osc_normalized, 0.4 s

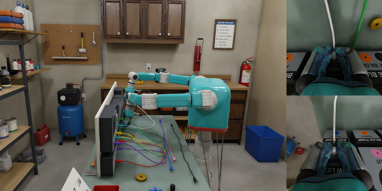R 632 -161 159, 23 4 -97, 50 85 16, 10, tips 0 -9 122, 9 0 123, 0 14 123, -15 0 124. L 562 119 48, 21 5 -98, -83 53 -15, 9, tips 0 8 122, 10 0 122, 0 -14 123, -14 0 123. Base. Camera 137 1499 626, 20 -95 -24, -98 -21 2

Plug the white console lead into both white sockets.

[-0.037, -0.010, -0.001, 0.005, -0.002, 0.000, 1.00, 0.000, 0.000, 0.000, 0.000, 0.000, 0.000, 0.000, 0.000, 0.000, 0.000, 0.000, 0.000, -0.037, -0.015, -0.002, 0.000, 0.000, 0.000, 1.00, 0.000, 0.000, 0.000, 0.000, 0.000, 0.000, 0.000, 0.000, 0.000, 0.000, 0.000, 0.000, 0.000, 0.000, 0.000]
